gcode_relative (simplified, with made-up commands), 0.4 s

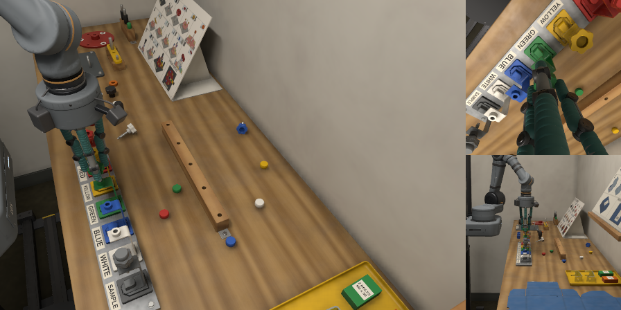R 312 38 152, 0 1 -100, 6 100 1, 30. Base. Camera 318 -529 672, 36 63 -69, 89 -46 4

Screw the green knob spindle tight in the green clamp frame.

G91 G1 X0.5 Y0.7 Z-0.4 A-0.2 B-0.1 C-18.3 S45.4
